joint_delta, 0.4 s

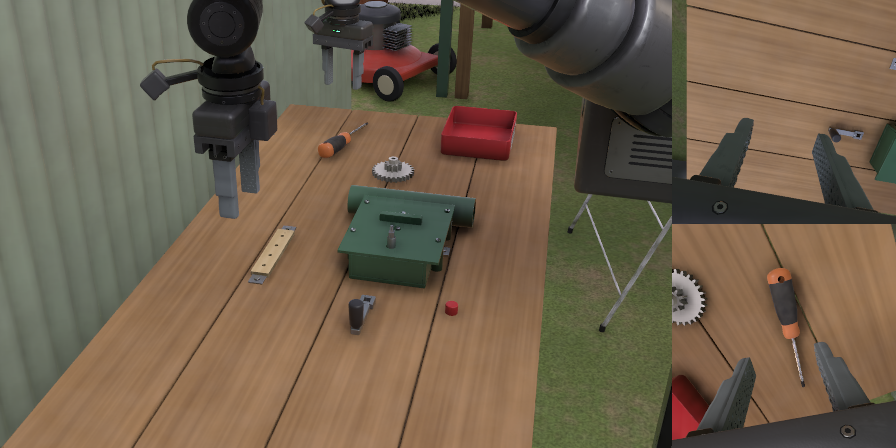R joints 102 42 -129 64 -65 22 -144, 595 -492 148, 0 2 -100, 98 -20 0, 54. L joints 125 33 -126 111 -65 21 -17, 500 271 283, 0 0 -100, 0 -100 0, 54. Torso joints 803. Base. Camera 152 1052 721, 25 -83 -49, -96 -28 -1

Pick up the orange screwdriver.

R382481521383570525465500 L500501500501500500500500 B500500500
